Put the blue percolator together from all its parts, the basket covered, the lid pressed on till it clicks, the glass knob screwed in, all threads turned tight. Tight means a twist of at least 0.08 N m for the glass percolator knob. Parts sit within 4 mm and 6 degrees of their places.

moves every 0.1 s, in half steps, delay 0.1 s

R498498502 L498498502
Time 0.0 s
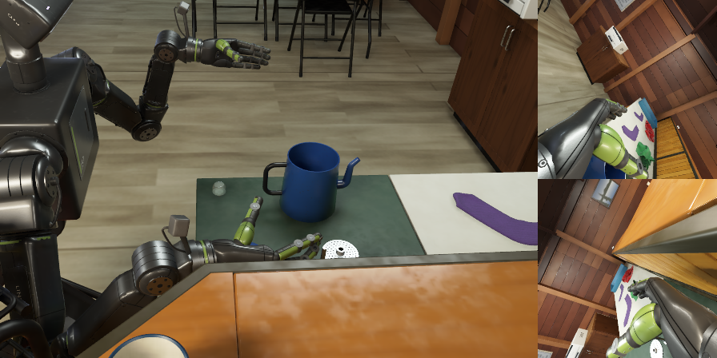C538 R515643401557490582581520445096t515488623i521606624m504606625r487607622l472604602e417700366 L498636549581498442443482420096t515512623i521394624m504394625r487393622l472396602e418703570

R496490504500500498500
R493476510502498494500
R489454517505496486500
R482432527505494478500
R476416533505492474500
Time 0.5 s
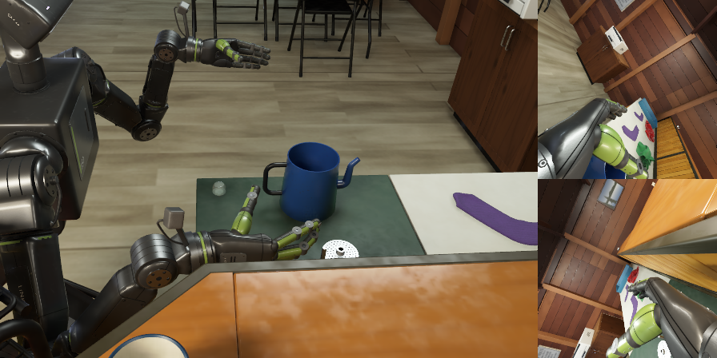C538 R514638403555486582583516447096t515488623i521606624m504606625r487607622l472604602e419700367 L498636549581498442443482420096t515512623i521394624m504394625r487393622l472396602e418703570

R470408534508490472500
R464406534508490470500 L498498500
R460408534508490470500
R456412532508490470500
R450412531506490470500
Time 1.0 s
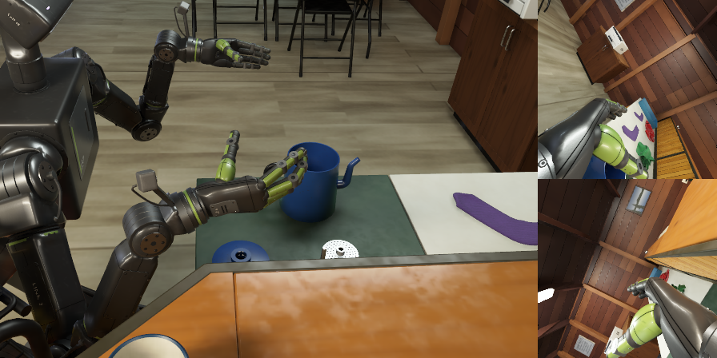C538 R504611413540466585589495455096t515488623i521606624m504606625r487607622l472604602e430697368 L498636549581498442443482420096t515512623i521394624m504394625r487393622l472396602e418703570

R448416531506490472500
R446422527506492472500
R455438522505492478500
R467456514503494484500
R481476509
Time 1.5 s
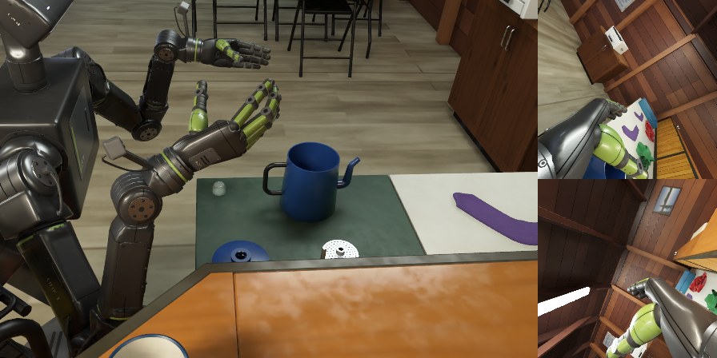C538 R492592419525455586589477461096t515488623i521606624m504606625r487607622l472604602e441692371 L498636549581498442443482420096t515512623i521394624m504394625r487393622l472396602e419703570

R492490504
R496498500502500498500
R498498500
R498498500500500500500
hold
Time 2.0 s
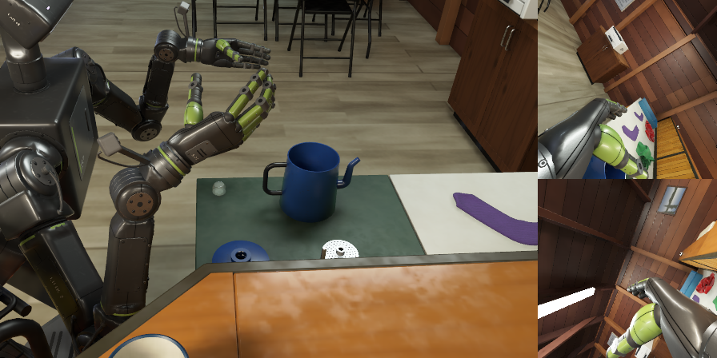C538 R490589421522453585589474462096t515488623i521606624m504606625r487607622l472604602e443691372 L498636549581498442443482420096t515512623i521394624m504394625r487393622l472396602e418703570

hold
hold
hold
R496498502
hold
R496496502
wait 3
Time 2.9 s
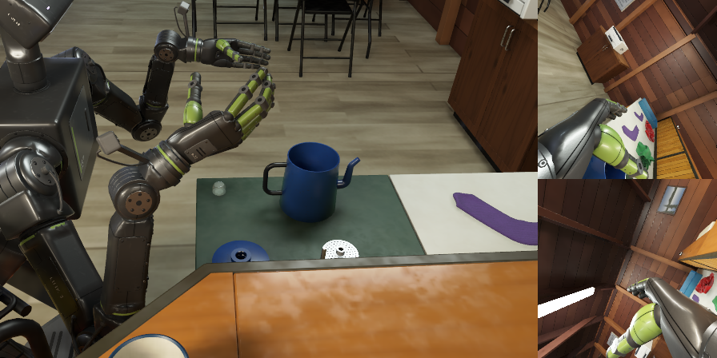C538 R490589421523453585589474462096t515488623i521606624m504606625r487607622l472604602e443691372 L498636549581498442443482420096t515512623i521394624m504394625r487393622l472396602e418703570

Lr500503501
Li501500500m501500500r500525500l501510505
Li502500500m502500500r501555484l504540505
Li502500500r502559458l507562483
Lr502538446l506552457
Lr502513462l503525456
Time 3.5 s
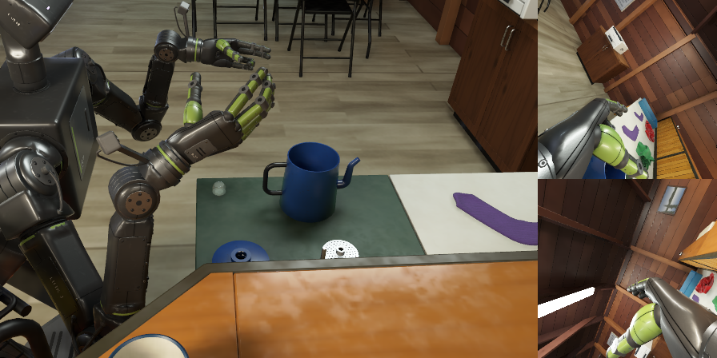C538 R490589421523453585589474462096t515488623i521606624m504606625r487607622l472604602e443691372 L498636549581498442443482420096t515512623i523395624m506394625r488447605l476437607e418703570

Ll500503473
Lr500500496l500500493
Lr500500498l501500498 B500500499
Ll501500498 B503503490
Ll501500498 B507508474
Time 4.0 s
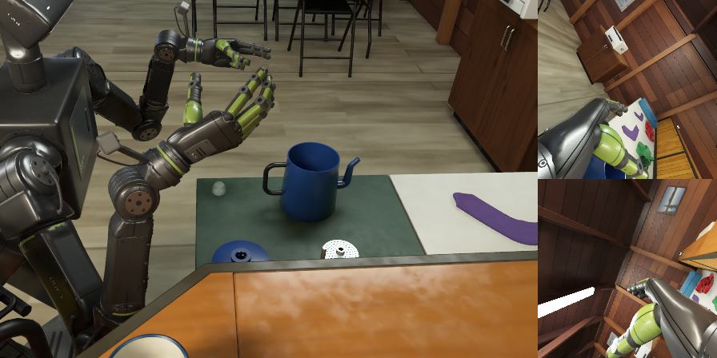C538 R490589420523453585589474462096t515488623i521606624m504606625r487607622l472604602e443691371 L498636549581498442442482420096t515512623i523394624m506394625r490460567l479462562e419703570

B511514457
Ll500499499 B514518444
B517520436
B518521433
R500500498 B518520435
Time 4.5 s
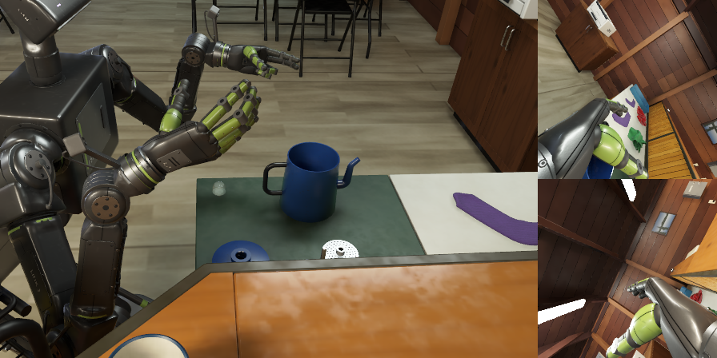C538 R484589411539453580580474446096t515488623i521606624m504606625r487607622l472604602e431691371 L517636535569498427428482433096t515512623i523394624m506394625r490460566l479461560e440703571

B516518441
B512514453
B508509468
B504504485
hold
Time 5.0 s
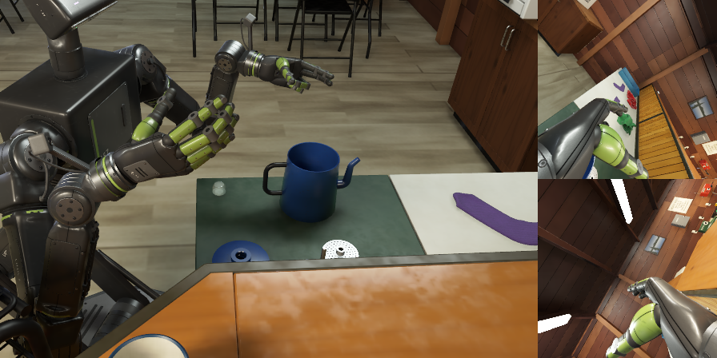C538 R479589402552453571569474433096t515488623i521606624m504606625r487607622l472604602e417691373 L533636519555498416417482447096t515512623i523394624m506394625r490460566l479461559e465703567

hold
hold
hold
hold
hold
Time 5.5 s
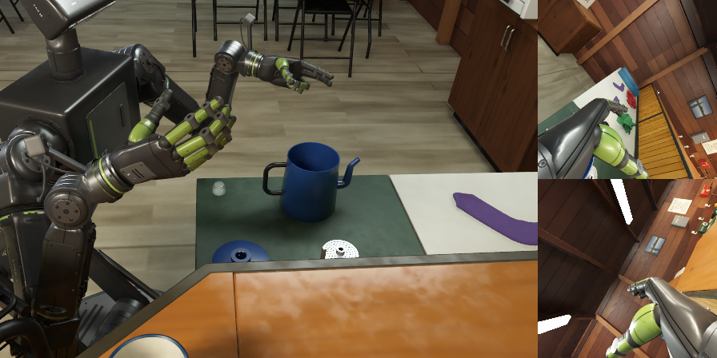C538 R478589402552453571569474433096t515488623i521606624m504606625r487607622l472604602e417691373 L532636518555498416418482446096t515512623i523394624m506394625r490460566l479461559e466703567

hold
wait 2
L500498494500502500500
L504500480503508501500
L509502463507514502500
L512504446509518501500
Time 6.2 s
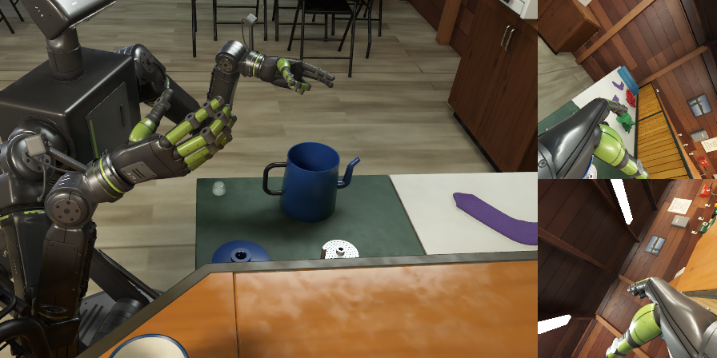C538 R478589402552453571569474433096t515488623i521606624m504606625r487607622l472604602e417691373 L533636517554499416417482447096t515512623i523394624m506394625r490460566l479461559e467703566

L512506429511524501500e529488474
L509506413513530502500
L507506399517534501500
L503508386521538499500
L497512375524542496500
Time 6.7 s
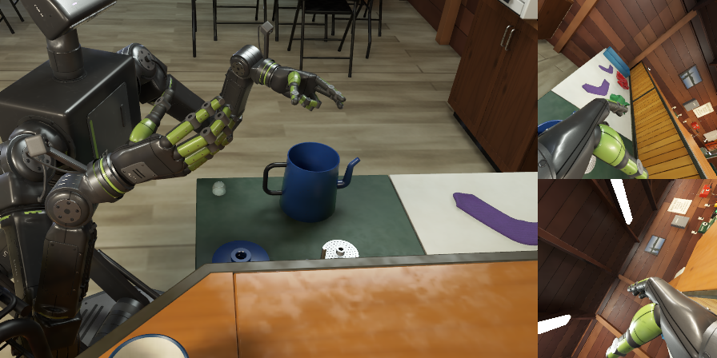C538 R478589402552453571569474433096t515488623i521606624m504606625r487607622l472604602e417691373 L536638495530511405406486468096t515512623i523394624m506394625r490460566l479461559e476698560

L488514367526544496500e548458461
L478518362530546494500e551448462
L472522364533546491500e550442459
L468528371534546489500e547436457
L467536380536544488500e545432458
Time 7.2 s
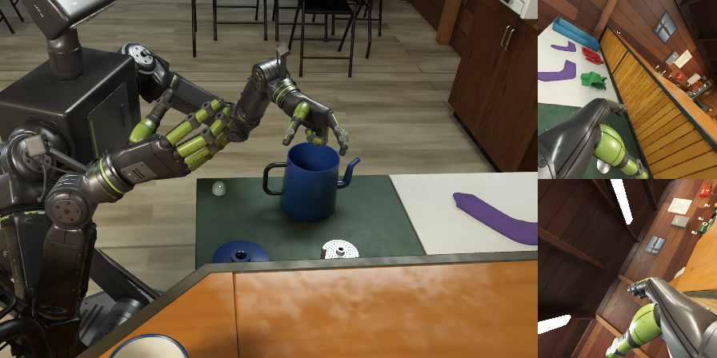C538 R478589402552453571569474433096t515488623i521606624m504606625r487607622l472604602e417691373 L531644458492536407400494506096t515512623i523394624m506394625r490460566l479461559e489686549

L470542394537540486500e541426457
L475546409539536483500e535422459
L483548428541532483500e529420461
L495550445539528483500e524420463
L507546462536522482500e519418467
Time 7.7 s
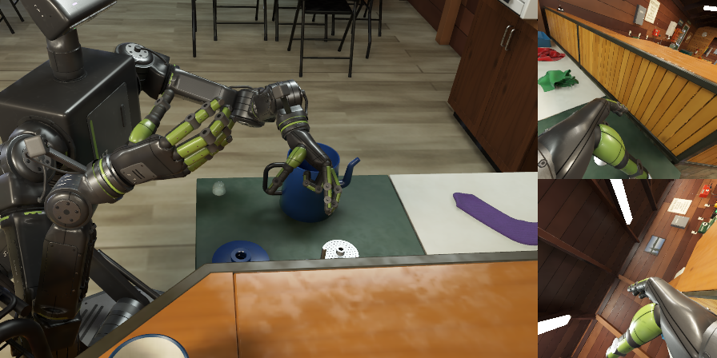C538 R478589402552453571569474433096t515488623i521606624m504606625r487607622l472604602e417691373 L523657432469568434409498541096t515512623i523394624m506394625r490460566l479461559e499666537

L520540477536516480500e512422471
L529532491533512479500e507430470
L536522501527510481500e503436478
L541514510526506483500e501440479
L542506514522502484500e498442480
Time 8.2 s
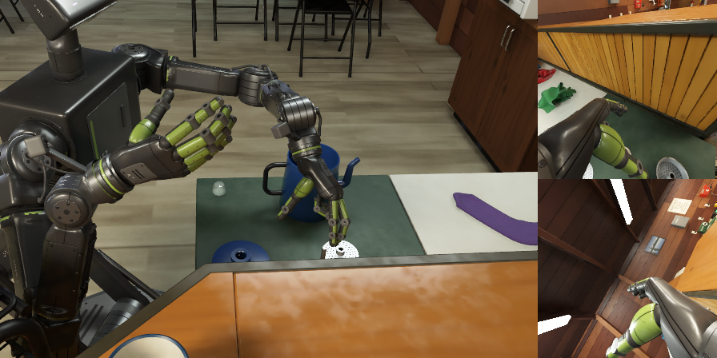C538 R478589402552453571569474433096t515488623i521606624m504606625r487607622l472604602e417691373 L529669426475590464416498554096t515512623i523394624m506394625r490460566l479461559e502646530

L539500517518502484500e498452482
L535496516515500487500e494462489
L526492515510500491500e498472486
L518492511506500494500e496484495
L509496508503500495500
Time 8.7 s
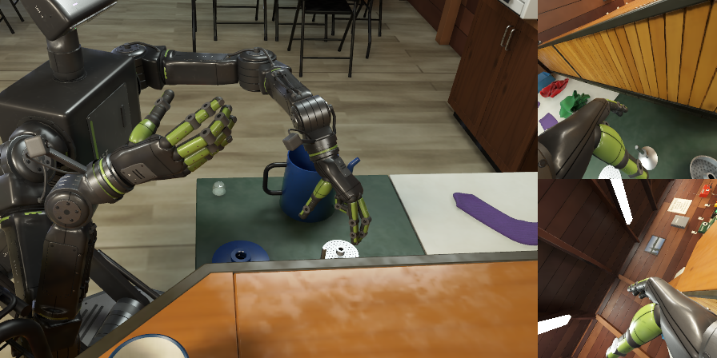C538 R478589402552453571569474433096t515488623i521606624m504606625r487607622l472604602e417691373 L540670430486597480417499555096t515512623i523394624m506394625r490460566l479461559e501635526

L502498506501500497500
hold
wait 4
L497496503
hold
L497496505
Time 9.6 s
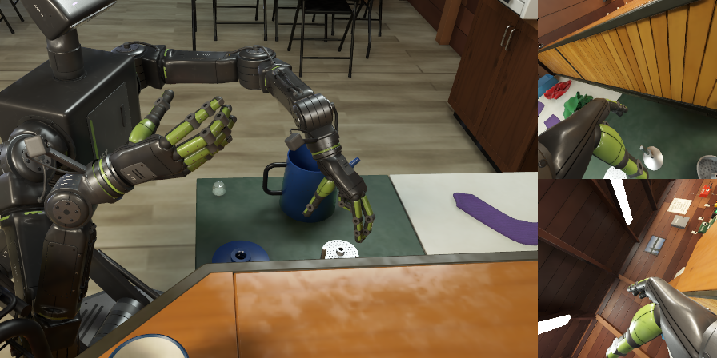C538 R478589402552453571569474433096t515488623i521606624m504606625r487607622l472604602e417691373 L541670431487597481417500555096t515512623i523394624m506394625r490460566l479461559e501633526

hold
hold
L496500501502500499500t500492501i500511501m500508500
L496504501503500497500t500488501i500515501m500512500
L496508501505500496500t500487501i501513500m500512500
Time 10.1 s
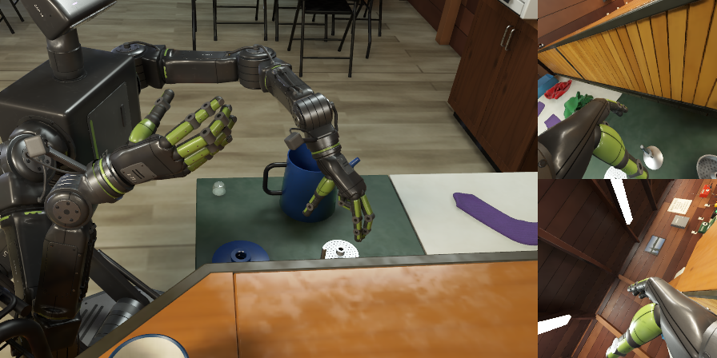C538 R478589402552453571569474433096t515488623i521606624m504606625r487607622l472604602e417691373 L541670431488598482417500555096t515511624i523397625m506396625r490460566l479461559e501633526

L495512504505500496500t500488500i501511500m500512500
L495514504505500496500t500487500i500512500m500512500
L495516504507500496500t500487500i500513500m500512500
L494514502507500496500t500488500i500512500m500512500
L494514502507500496500t500489500i500512500m500512500
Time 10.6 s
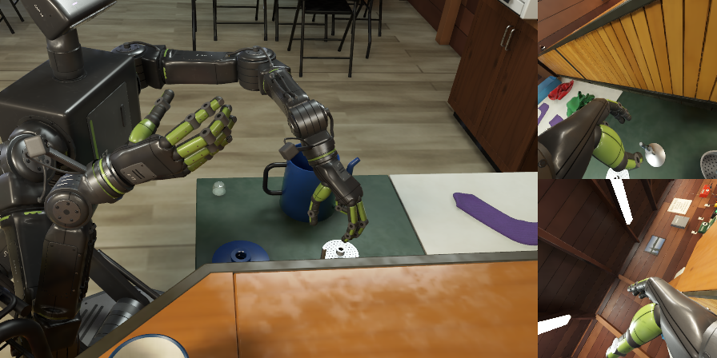C538 R478589402552453571569474433096t515488623i521606624m504606625r487607622l472604602e417691373 L540674431491599487416500555057t515490624i524420625m506416625r490460566l479461559e501634525

L492516502507500496500t500491500i500510500m500512500
L492514502505500496500t500491500i500505500m500510500
L495514504505500496500t500497500i500503500m500505500
L495514504507500496500t500497500m500503500
L494514502507500496500t500499500
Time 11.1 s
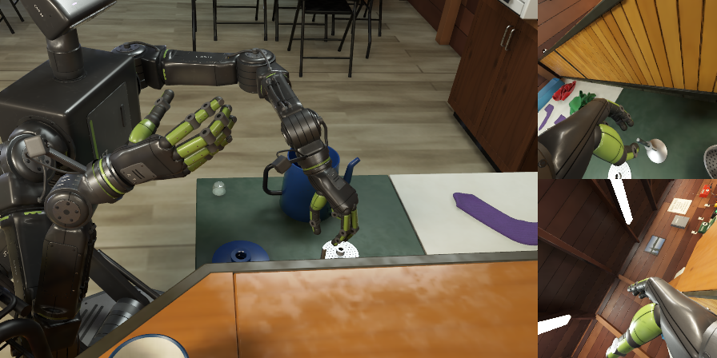C538 R478589402552453571569474433096t515488623i521606624m504606625r487607622l472604602e417691373 L539678432495600493416500555029t515476624i524432625m506432625r490460566l479461559e501634524

L494514502507500496500t500495499i500503499m500503499r500499498l500500499
L494516502507500496500t500498500i500501500m500501500r500499500l500501500
L497518503506500494500t500495499i500503499m500503499r500500498l500500499
L497524503t500497500i500502500m501503500r500500501l500500501e499504496
L497530503i500501500m500502500l500499500
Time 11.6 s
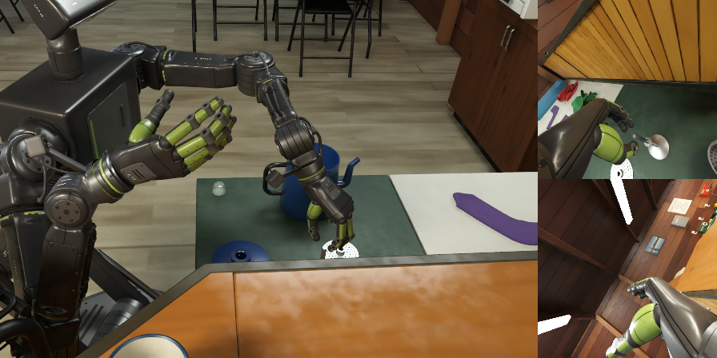C538 R478589402552453571569474433096t515488623i521606624m504606625r487607622l472604602e417691373 L539683432500600499416500555023t515472624i524435625m506435625r490459565l479461559e500635522

L497528503t500498501i500501501l500500501
L497522503t500498500m500501500l501500500
L499510503t500497500i500504500m500504500
L499504503t500495500i500506500
Li500506500m500504500
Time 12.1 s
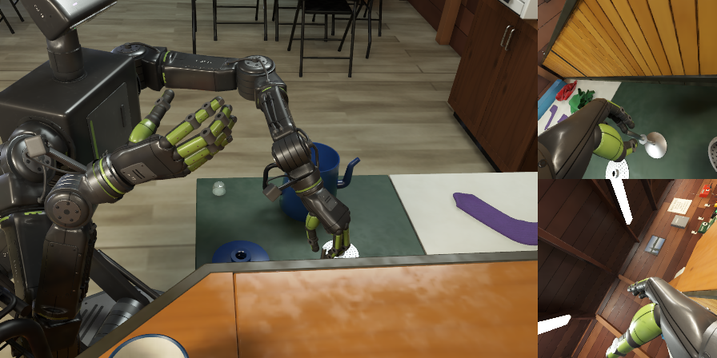C538 R478589402552453571569474433096t515488623i521606624m504606625r487607622l472604602e417691373 L538690432500600500416500555016t515468624i524438626m506438625r490459566l479461560e501638522

Lt500496500i500505500m500504500
Lt500496500i500506500m500504500
Lt500496500i500506500m500505500
Lt500496500m500505500
Lt500497499i499502499m500501499
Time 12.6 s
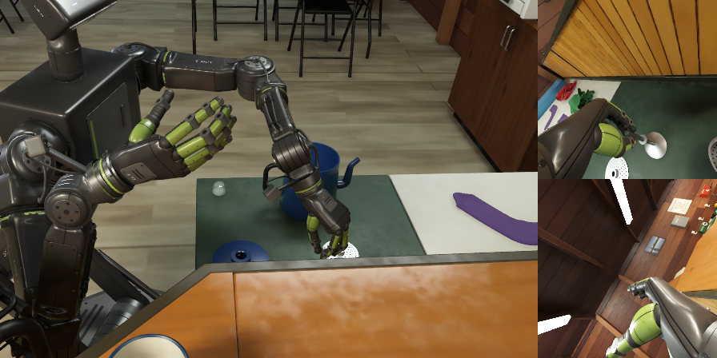C538 R478589402552453571569474433096t515488623i521606624m504606625r487607622l472604602e417691373 L538690432500600500416500555003t515463625i524446626m506444625r490459566l479461559e501638522

Lt500494497i499502498m500501498r500500498l500500498
Lr500500497
Lt500493498i499504499m500504499l500500497
Lm500505499r500500497
Li499505499r500500497l500500498
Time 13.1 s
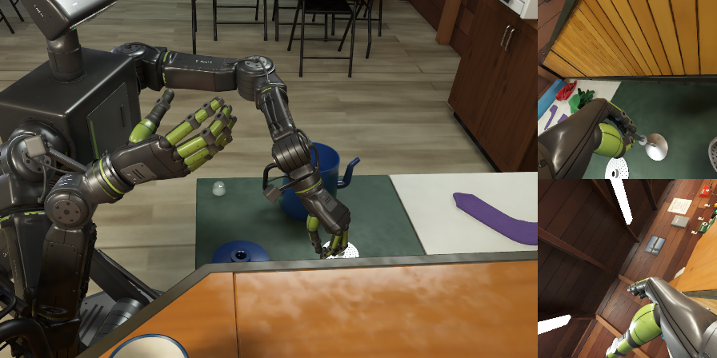C538 R478589402552453571569474433096t515488623i521606624m504606625r487607622l472604602e417691373 L538690432500600500416500555001t515462624i524447625m506444625r490459563l479461557e501638522

hold
L499496503t501493498i499503499r500499498l500499498
L499484503503500501500
L501464502503500503500
L499436503503498503500
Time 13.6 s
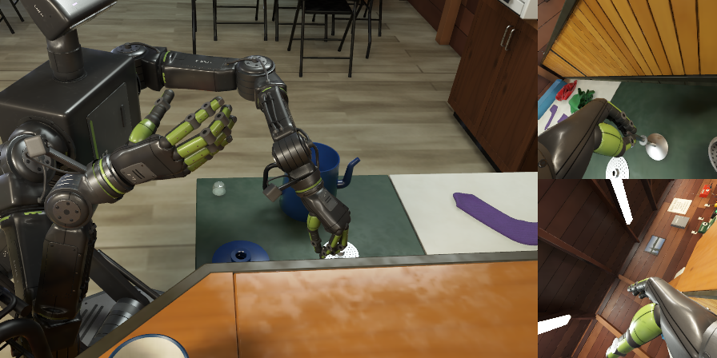C538 R478589402552453571569474433096t515488623i521606624m504606625r487607622l472604602e417691373 L539689432500600500416500555001t515462624i524448626m506445626r490459560l479460554e501637521

L499414504
L498400513e492448502
L499396521e491444511
L499396536498498501500
L501404548
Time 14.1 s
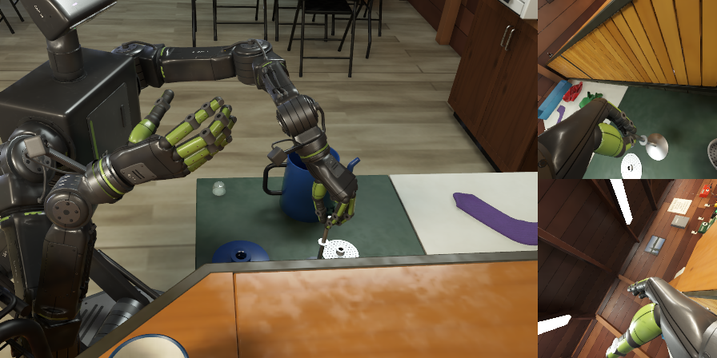C538 R478589402552453571569474433096t515488623i521606624m504606625r487607622l472604602e417691373 L538667434499600502416498554001t515462624i524448626m506445626r490459560l479460554e499626522

L500416565500498500500
L500428578
L500442590500498500500e496474573
L500456597e494482580
L499470601500498500500e494494584
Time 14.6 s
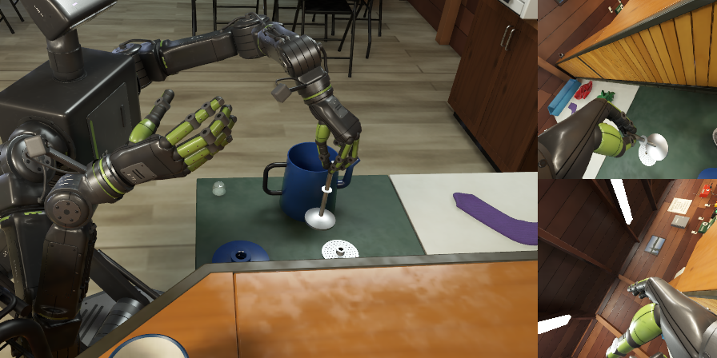C538 R478589402552453571569474433096t515488623i521606624m504606625r487607622l472604602e417691373 L539646452499600501415498552001t515462624i524448626m506445626r490459560l479460554e498617537

L501482605e493506587
L499490608501498502500e487508588
L499496608e481510588
L499498608
L501498607500498500500
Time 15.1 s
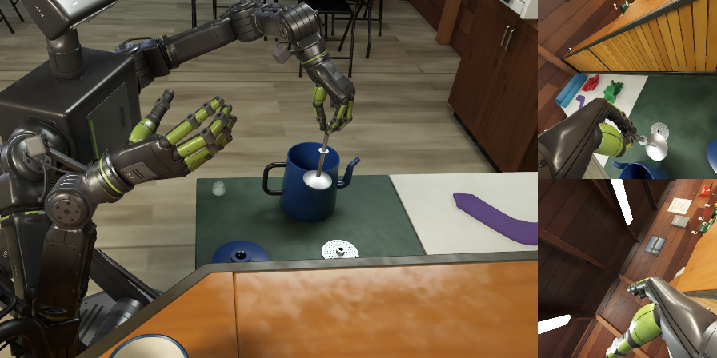C538 R478589402552453571569474433096t515488623i521606624m504606625r487607622l472604602e417691373 L539642480498600501414498551001t515462624i524448626m506445626r490459560l479460554e495617561

L501498605
L501498605
L499504595
L499508580
L500514551
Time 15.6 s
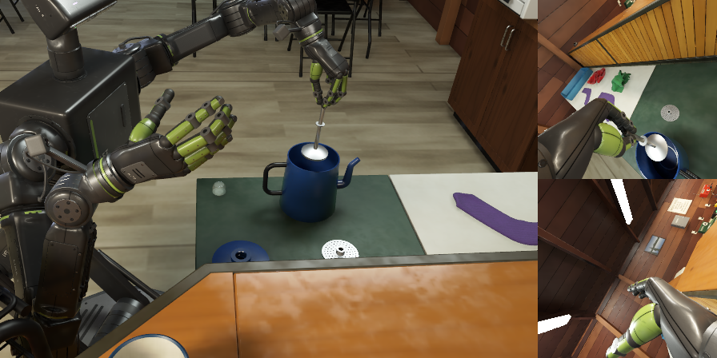C538 R478589402552453571569474433096t515488623i521606624m504606625r487607622l472604602e417691373 L540642508499600501414498550001t515462624i524448626m506445626r490459560l479460554e486624582

L499516521502498499500
L498508507e494496506
L498500501
hold
hold
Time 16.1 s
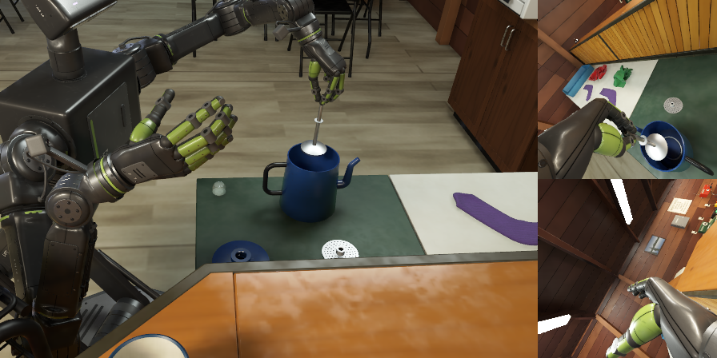C538 R479589402552453571569474433096t515488623i521606624m504606625r487607622l472604602e417691373 L540645515499600502413498550001t515462624i524448626m506445626r490459560l479460554e483625587

hold
hold
hold
L497498499
hold
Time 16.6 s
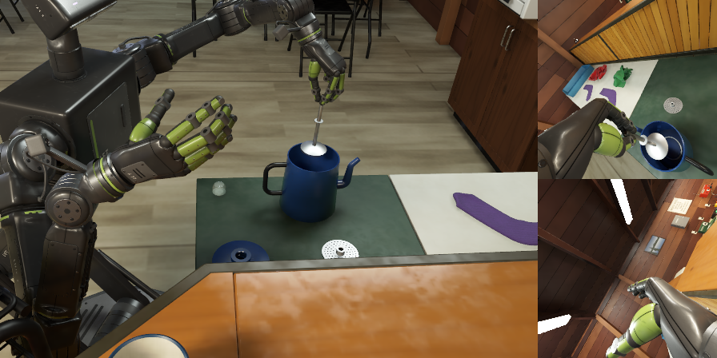C538 R478589402552453571569474433096t515488623i521606624m504606625r487607622l472604602e417691373 L540645515499600502413498550001t515462624i524448626m506445626r490459560l479460554e483625587

hold
hold
L493518498497498499500
L490542495497494497500
L490570495
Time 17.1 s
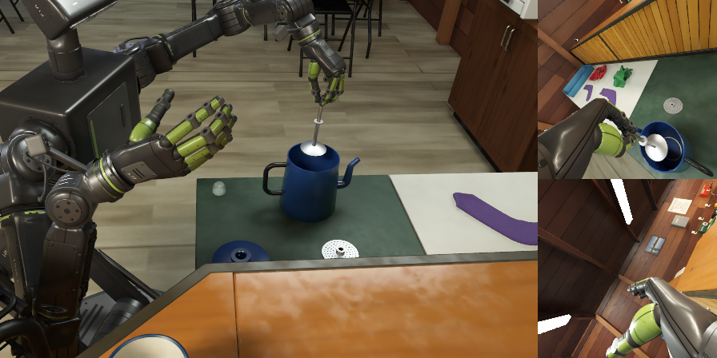C538 R478589402552453571569474433096t515488623i521606624m504606625r487607622l472604602e417691373 L540647514499600501413499549001t515462624i524448626m506445626r490459560l479460554e483626588

L494588496500496500500t501493498i500502499r499499499
L501598496501496502500
L503598497501498504500
L503594497504500505500e506528498
L503588497504500505500e508522493
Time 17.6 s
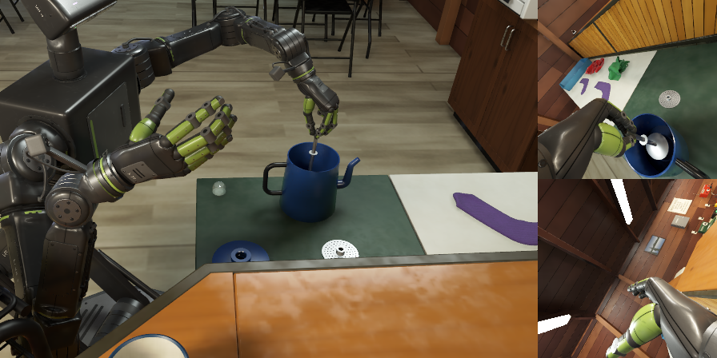C538 R478589402552453571569474433096t515488623i521606624m504606625r487607622l472604602e417691373 L540671513498600501411498546000t516462624i524448626m506445626r490458559l478460554e483635590

L505566496501500504500e506514494
L505544496501500504500e506510494
L503524497500500500500e503510497
L501510497499500496500e499508503
L495504504498500492500
